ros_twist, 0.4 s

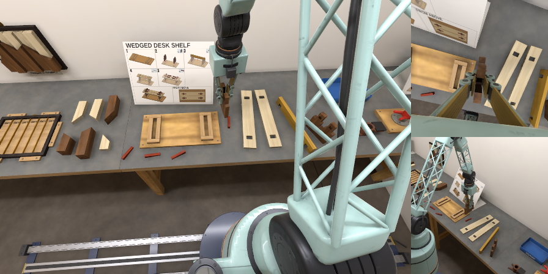R 619 82 145, 1 -2 -100, 13 -99 3, 17. Base. Camera 47 206 780, 51 -4 -86, -7 -100 0

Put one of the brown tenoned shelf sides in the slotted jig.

twist: {linear: {x: -0.051, y: 0.265, z: -0.008}, angular: {x: 0.00, y: 0.01, z: -0.14}}
gripper: {position: 0.009}
cmd_vel: {linear: {x: 0.000, y: 0.000}, angular: {z: 0.000}}
